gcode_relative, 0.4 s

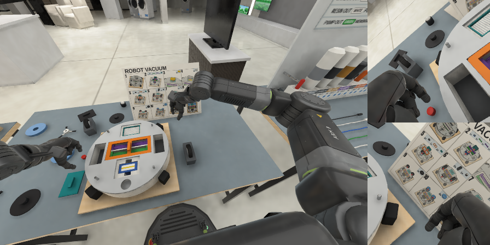R 503 -64 968, -7 14 -99, 92 40 -1, 19, tips 15 23 124, 15 70 126, 7 44 74, -10 40 66, -22 39 60. L 384 347 929, 0 0 -100, -100 0 0, 36, tips 15 -11 124, 15 -81 125, 6 -44 74, -10 -40 64, -22 -40 58. Base. Head -11 46. Camera 92 -15 1377, 65 -14 -75, -20 -98 1

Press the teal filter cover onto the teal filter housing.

T1 G91 G1 X-0.9 Y0.3 Z0.5 A0.0 B0.0 C0.0 S19.2
T2 G91 G1 X-43.2 Y43.2 Z-32.6 A0.0 B0.0 C0.0 S36.0
T2 M100 (ring) 0.0 0.1 1.6
T2 M100 (little) -0.4 1.1 0.6
